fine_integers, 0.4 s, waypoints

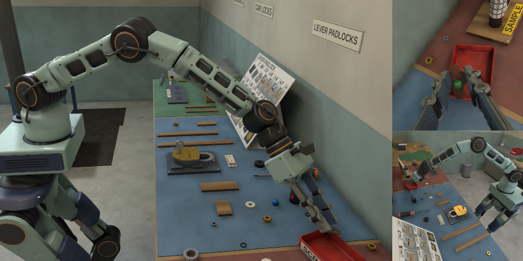R 737 -405 79, 46 -54 -70, -76 -65 0, 26. Base. Camera 362 -977 590, 11 90 -43, 99 -12 1
73680,-40454,7852,23931,-11082,9998,2565,0,0,0

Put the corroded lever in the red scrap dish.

73675,-40400,7882,23923,-11076,10006,2196,0,-3676,0
